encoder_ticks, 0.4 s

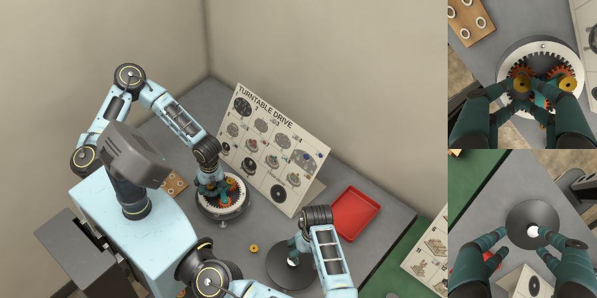R joints 118 80 -125 130 -91 81 93, 363 -296 151, 0 0 -100, -71 70 0, 46, tips 19 -31 131, 19 31 131, -19 31 131, -19 -31 131. L joints 106 33 -119 124 90 -66 -122, 352 86 108, 0 0 -100, 87 -49 0, 20, tips 18 17 131, 19 -18 131, -19 -5 126, -19 6 127. Torso joints 672. Base. Camera -137 -506 1310, 42 45 -79, 69 -72 -4
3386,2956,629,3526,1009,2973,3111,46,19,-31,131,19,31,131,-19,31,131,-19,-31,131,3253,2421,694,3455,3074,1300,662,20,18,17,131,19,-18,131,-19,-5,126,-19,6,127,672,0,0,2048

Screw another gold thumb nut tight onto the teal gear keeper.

3387,2956,629,3526,1009,2973,3112,46,19,-31,131,19,31,131,-19,31,131,-19,-31,131,3267,2449,678,3488,3068,1303,129,5,19,1,125,20,8,119,-19,7,121,-19,-6,121,672,0,0,2048
